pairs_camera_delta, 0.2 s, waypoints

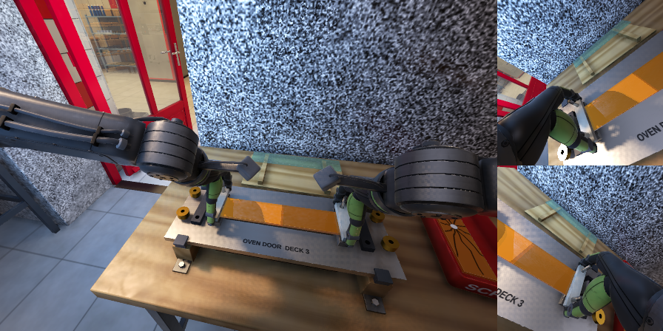R 199 110 413, 0 80 60, 18 -59 79, 87, tips 15 -3 125, 24 99 126, 7 99 126, -10 42 56, -22 42 51. L -67 81 456, 0 81 59, -20 58 -79, 87, tips 15 5 125, 23 -97 126, 6 -97 125, -10 -43 56, -22 -42 51. Base. Camera 430, 0 -80 -59

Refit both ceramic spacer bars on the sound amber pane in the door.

R: position x=+0 y=+0 z=+0 grip=+9 thumb thumb_x=+0 thumb_y=-6 thumb_z=+0 index index_x=+0 index_y=+6 index_z=-1 middle middle_x=+0 middle_y=+6 middle_z=+0 ring ring_x=+1 ring_y=-1 ring_z=+1 little little_x=+1 little_y=-1 little_z=+1 | L: position x=+0 y=-1 z=-1 rotation rx=-1.0 ry=+0.1 rz=+0.1 grip=+9 thumb thumb_x=+0 thumb_y=+5 thumb_z=-1 index index_x=+0 index_y=-6 index_z=+0 middle middle_x=-1 middle_y=-6 middle_z=+0 ring ring_x=+0 ring_y=+1 ring_z=+1 little little_x=+0 little_y=+0 little_z=+1 | base forward=+0 left=+0 turn_left=+0.0
